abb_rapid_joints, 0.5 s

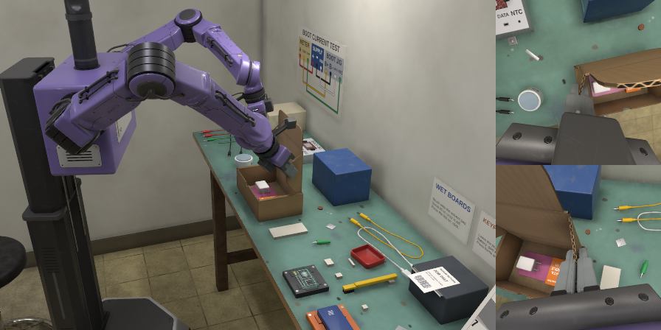R joints 133 26 29 107 95 12 31, 591 -104 152, 51 40 -76, 62 -79 -1, 6. L joints 118 34 60 104 -63 -75 80, 539 114 168, 27 -3 -96, -12 -99 0, 2. Torso joints 736. Base. Camera 444 -1313 779, 2 89 -45, 100 -3 -1
T_ROB_R: MoveAbsJ [133.1,25.9,28.8,106.8,95.2,11.6,30.6], vmax, fine, tool0;
T_ROB_R: g_MoveTo 6.2;
T_ROB_L: MoveAbsJ [118.4,33.9,59.8,103.9,-62.6,-75.4,80.2], vmax, fine, tool0;
T_ROB_L: g_MoveTo 2.1;
Set_torso [735.8];
Set_base [0.0,0.0,0.0];

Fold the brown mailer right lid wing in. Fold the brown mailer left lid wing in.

T_ROB_R: MoveAbsJ [128.9,26.1,37.1,114.7,38.7,38.1,87.8], vmax, fine, tool0;
T_ROB_R: g_MoveTo 4.3;
T_ROB_L: MoveAbsJ [123.6,25.8,54.1,105.8,-65.8,-73.7,108.3], vmax, fine, tool0;
T_ROB_L: g_MoveTo 4.0;
Set_torso [735.0];
